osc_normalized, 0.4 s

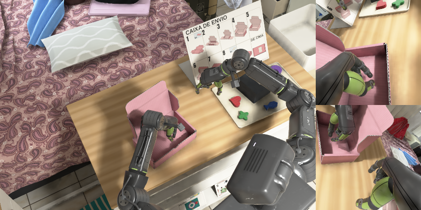R 526 -278 149, 2 2 -100, 69 72 3, 49, tips 16 3 124, 16 90 125, 6 44 74, -10 40 66, -21 39 60. L 495 -53 60, -21 9 -97, -46 87 18, 0, tips 15 -37 124, 17 -57 125, 7 -44 69, -10 -41 60, -22 -40 54. Base. Camera -99 410 1347, 48 -33 -81, -62 -78 -5

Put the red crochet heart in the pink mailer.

[-0.208, -0.489, -0.066, -0.019, 0.030, -0.226, 0.34, 0.003, 0.078, 0.002, 0.003, -0.093, 0.002, 0.001, 0.002, -0.009, 0.000, 0.000, -0.007, 0.004, 0.000, -0.008, -0.179, 0.220, 0.322, -0.091, -0.282, 0.293, 0.63, -0.003, 0.007, 0.002, -0.008, -0.007, 0.001, 0.000, -0.001, 0.023, 0.001, -0.010, 0.017, 0.000, 0.000, 0.000, 0.000, 0.000, 0.000]
